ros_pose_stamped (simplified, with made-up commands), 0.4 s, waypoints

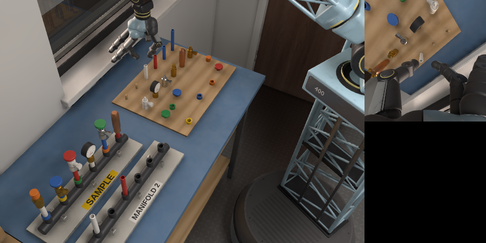R 420 -703 169, 4 0 -100, 93 -37 4, 30, tips 0 -28 176, 30 123 159, 0 26 178, -30 125 157. Base. Camera 1024 362 1154, -40 -52 -75, -81 59 2
pose: {position: {x: 0.4201, y: -0.7034, z: 0.1685}, orientation: {x: 0.826, y: 0.563, z: 0.016, w: 0.014}}
gripper: {position: 0.0304}
thumb: {thumb_x: 0.0000, thumb_y: -0.0280, thumb_z: 0.1759}
index: {index_x: 0.0303, index_y: 0.1228, index_z: 0.1588}
middle: {middle_x: 0.0000, middle_y: 0.0257, middle_z: 0.1783}
ring: {ring_x: -0.0303, ring_y: 0.1249, ring_z: 0.1567}
base: {forward: 0.0000, left: 0.0000, turn_left: 0.000}

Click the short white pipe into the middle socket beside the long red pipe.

pose: {position: {x: 0.4003, y: -0.7248, z: 0.1236}, orientation: {x: 0.821, y: 0.570, z: 0.013, w: 0.019}}
gripper: {position: 0.0307}
thumb: {thumb_x: 0.0000, thumb_y: -0.0279, thumb_z: 0.1760}
index: {index_x: 0.0303, index_y: 0.1254, index_z: 0.1562}
middle: {middle_x: 0.0000, middle_y: 0.0256, middle_z: 0.1783}
ring: {ring_x: -0.0303, ring_y: 0.1243, ring_z: 0.1564}
